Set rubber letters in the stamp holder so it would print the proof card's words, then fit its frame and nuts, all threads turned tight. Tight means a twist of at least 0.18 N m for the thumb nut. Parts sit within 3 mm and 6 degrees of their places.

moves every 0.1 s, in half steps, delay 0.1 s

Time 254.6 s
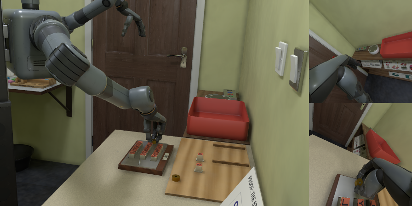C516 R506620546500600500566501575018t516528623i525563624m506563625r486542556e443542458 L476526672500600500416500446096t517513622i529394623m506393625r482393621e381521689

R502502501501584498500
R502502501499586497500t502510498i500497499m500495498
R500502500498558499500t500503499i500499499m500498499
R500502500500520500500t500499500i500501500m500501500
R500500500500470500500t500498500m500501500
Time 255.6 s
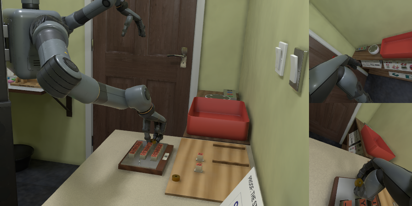C516 R506620546500600500559500581031t516523623i526570624m506570625r487541558e445538458 L476527672500600500416500446096t517513622i529394623m506393625r482393621e381521689

R500500500499458502500r500499506
R501500498500464500500r500499505
R501500496500464500500r500499504
R501498496499462502500m500499499
R503498497499464502500
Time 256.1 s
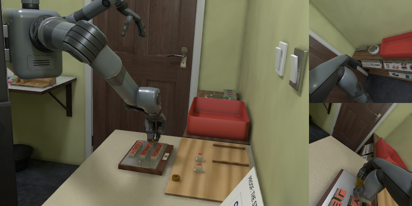C516 R506620546500600499525501597032t517523623i526571624m506571625r487540566e460518464 L476526672500600500416500446096t517513622i529394623m506393625r482393621e381521689

R500498500500464500500
R497500501501464503500
R498500499499460502500
R498498499500454500500
R500500500500444500500
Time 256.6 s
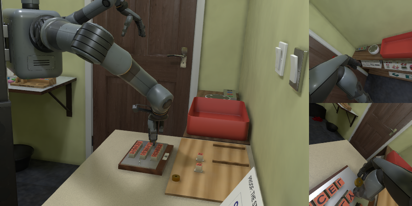C516 R506620546500600500488500599032t517523623i526571624m506571624r487540566e463524466 L476526672500600500416500446096t517513622i529394623m506393625r482393621e381521689

R502500501499432502500
R501500498499420502500
R501500498499410502500
R500500500497406501500e543546553
R502500501498440499500
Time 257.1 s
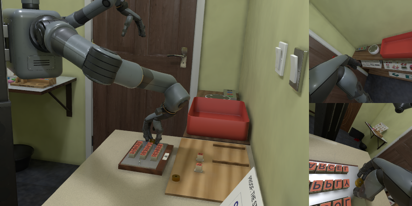C516 R506620546500600500422499563032t517523623i526571624m506571624r487540566e470539475 L476526672500600500416500446096t517513622i529394623m506393625r482393621e381521689

R502500501498478499500
hold
hold
hold
hold
